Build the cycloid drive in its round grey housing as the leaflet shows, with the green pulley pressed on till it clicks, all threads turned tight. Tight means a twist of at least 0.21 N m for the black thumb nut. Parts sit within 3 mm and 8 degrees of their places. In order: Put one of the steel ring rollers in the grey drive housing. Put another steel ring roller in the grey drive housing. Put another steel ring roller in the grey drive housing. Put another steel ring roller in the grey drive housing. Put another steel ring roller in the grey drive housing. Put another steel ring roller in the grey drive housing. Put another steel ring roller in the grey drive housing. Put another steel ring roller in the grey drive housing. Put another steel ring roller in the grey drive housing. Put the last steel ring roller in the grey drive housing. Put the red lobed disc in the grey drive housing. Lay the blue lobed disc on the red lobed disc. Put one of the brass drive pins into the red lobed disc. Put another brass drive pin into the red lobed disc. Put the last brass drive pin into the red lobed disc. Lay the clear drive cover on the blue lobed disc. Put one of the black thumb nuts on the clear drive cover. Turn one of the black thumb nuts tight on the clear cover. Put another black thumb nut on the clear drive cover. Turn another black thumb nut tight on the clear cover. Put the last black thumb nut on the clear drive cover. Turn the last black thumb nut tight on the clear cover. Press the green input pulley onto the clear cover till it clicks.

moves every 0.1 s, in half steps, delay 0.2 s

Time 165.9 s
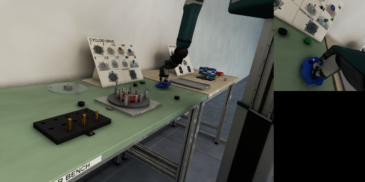C516 R547566549504600506452496588012t515526624i516563626m507544564e570429505

R488490484524454473500
R490494484526458475500
R497500494521470483500
R505510505514484490500
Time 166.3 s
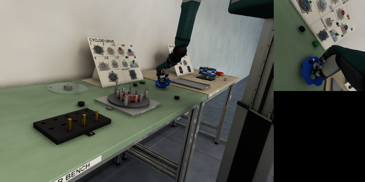C516 R546564546520594527424497565013t515526624i516563626m507545562e566427503

R512520518507496495500
R517528523502504498500
R515530520
R510526514500504500500t501509498i501491497
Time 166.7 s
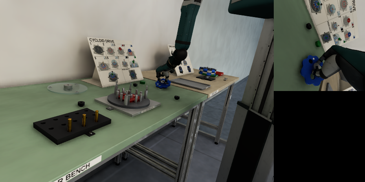C516 R547567548523590537418498557013t515526624i516563626m507545562e566430503

R505514507t500503499i500497499
Rt500499500i500501500
R502498500t500497500i500503500
R502496500t500495500i500505500
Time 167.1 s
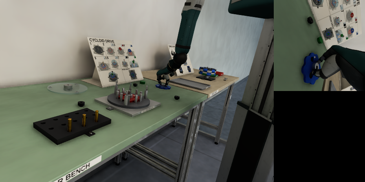C516 R549571551524590537419498559014t516525624i515564626m507545562e568436503

R500494500t500489500i500513499m500499505
R500494500t500494500i500510500m500499506
R500496500t500498500i500506500m500500506
Rm500500506
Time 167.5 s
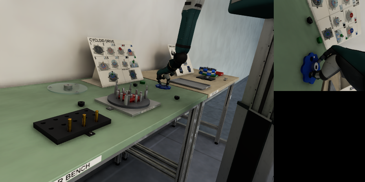C516 R549570551524590537419497559026t515518624i515573625m507544565e569435503

Ri500499500m500500505
Rm500499504
hold
hold
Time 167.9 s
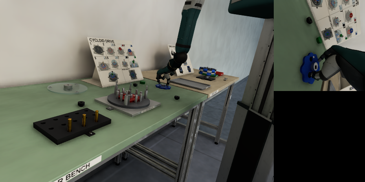C516 R549570551524590537419498559027t516518624i515576626m507544572e569435503

R500506498t500501500i500499500m500500501
R503510496t500505500i500494500
R503506496
Rt500505500i500494500
Rt500504500i500494500
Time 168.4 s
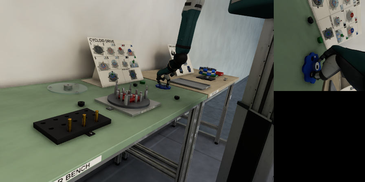C516 R550571551524590537419498559022t516520624i515572626m507543574e569436503

Rt500504500i500494500
Rt500504500i500498500
Rt500504500
Rt499501500i500496499
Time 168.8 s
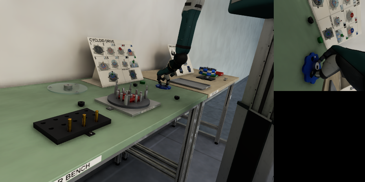C516 R550571550524590537419498559014t516525624i515566626m507543574e569436503

Rt500504499i501491498m500500499
Rt500509498i501487497m500500497
R500498500t501512497i502487496
R498486498m500500497
R495470491t501513497i502488497m500500497
R482458467500494500500m500500497
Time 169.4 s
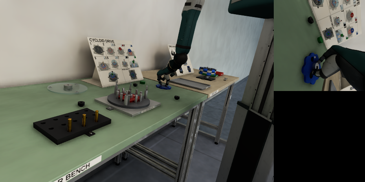C516 R550571550524590537419498559012t515526625i515563625m507544572e569436503

R468454441500488500500m500500497
R458456424500484500500
R453460415500482500500m500500497
R453462413500480500500
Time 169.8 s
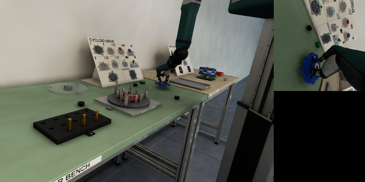C516 R546563544522590538417497555012t516526625i516563626m507544568e565427502

R453464415500480500500m500500497
R452466413500478500500
R450468410500478500500
R450468410500476500500m500501498
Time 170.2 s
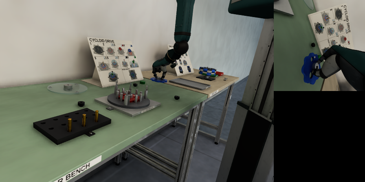C516 R536555525516590541409497542012t516526625i516563626m507544565e554418496

R450472410498476500500
R450474410498474500500
R448476408500474500500
R448480408500474500500
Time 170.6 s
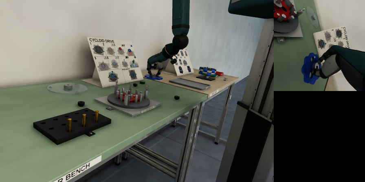C516 R525548506509590543403497526012t516526625i516563626m507545563e543412486

R448484408500474500500
R448490406500472500500
R448494406500472500500
R449498404498472500500
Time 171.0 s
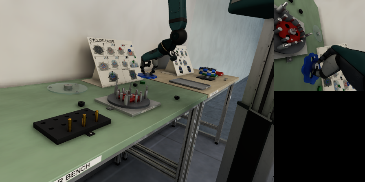C516 R515544487501590544400498506012t516526625i516563626m507545562e533408472

R449500404498472500500
R450500408500474502500
R453500415500476502500
R468508439500484500500
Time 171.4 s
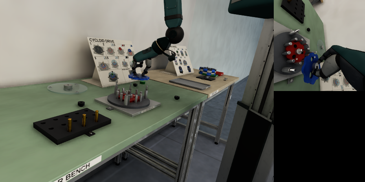C516 R504543467492590543401498485012t516526625i516563626m507545562e526407456

R482516467498492500500
R494514487
hold
hold
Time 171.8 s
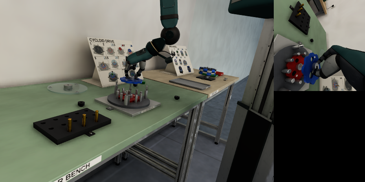C516 R497545454486590542404498473012t516526625i516563626m507545562e522409446

hold
hold
R500500500
hold
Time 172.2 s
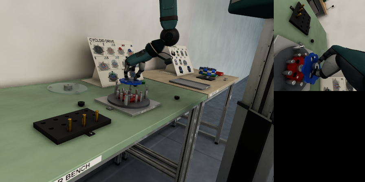C516 R496546454486590541404497473012t516526625i516563626m507545562e522410446

hold
R500500500498502500500
R500502502498504502500
R500516502
R500530500
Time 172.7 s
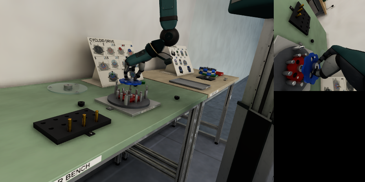C516 R496546454486590541404497474012t516526625i516563626m507545562e522410446

R500538500
R500538498
R500530498
R500520500
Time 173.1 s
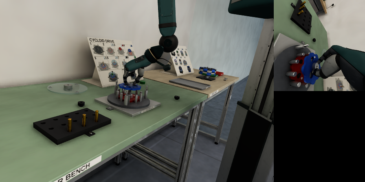C516 R496553454486590540403496474012t516526625i516563626m507545562e521416446

R500516500
R500512500
R500508498
hold
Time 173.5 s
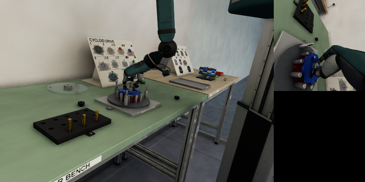C516 R496558454486590540403496474012t516526625i516563626m507545562e521421446

R500498500
hold
hold
hold
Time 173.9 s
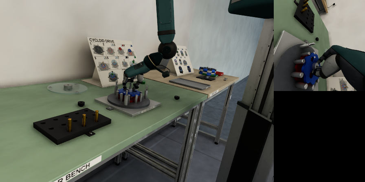C516 R496558454486590540403496474012t516526625i516563626m507545562e521423446

R500508500
R500514500
R500510500
hold
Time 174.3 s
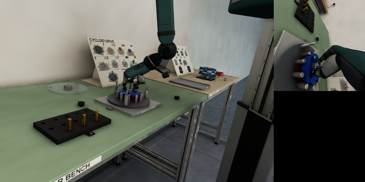C516 R496560454486590540403496474012t516526625i516563626m507545562e521423446

hold
hold
R502498500t501507498i501494498
Rt501500500i500499500
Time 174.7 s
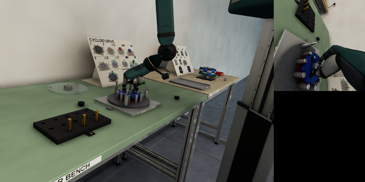C516 R496560454486590540403496474012t516526625i516563626m507545562e521425446

R504498501t500498500i500502500
R504494501t499500500i500499500
R502480500
R503466494t500503500
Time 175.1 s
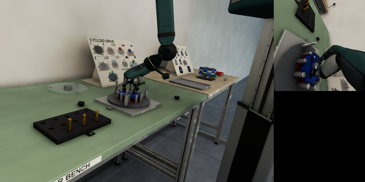C516 R497560454486590540403496474015t516525625i515566626m507545562e521424446

R510454469498494500500t500503500i500500499m500500502
R519452438500486500500t500503500
R526460415500478500500t499502500m499500505
R530470401500474498500m500497506
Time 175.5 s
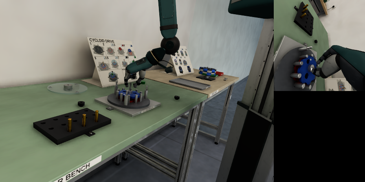C516 R498552450484591539404496471011t516528625i516564625m507545563e520418444

R531474395500472500500i500499500m500499507
R531474395500470500500m500500505
R531474395500470500500m499501504
R530478403500472500500
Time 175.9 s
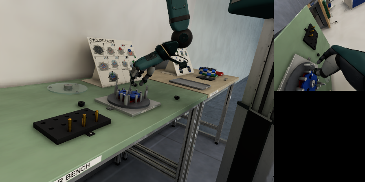C516 R505545429477590536412496453009t515529625i516564625m507543571e519412429

R520492428500478500500m500500502
R512504455498486500500
R505506478
R501502492
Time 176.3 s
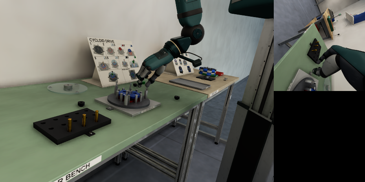C516 R510542411471590532422497437009t515529625i516564625m506543574e521408412

hold
hold
B500500499
R500500500 B503500493
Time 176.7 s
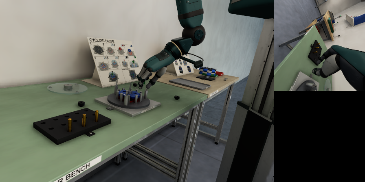C516 R510542410470591531423496436009t515529625i516564625m506543574e521409410

B509500480
B516500465
R495502503 B522499452
B527499441
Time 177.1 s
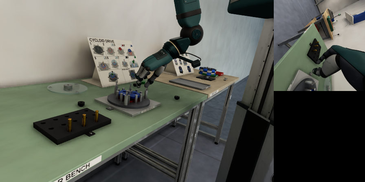C516 R508542412471590531421496438009t515529625i516564625m506543574e519409412

B530498434
R500500502500500500500 B532498428
B533498427
B533498429
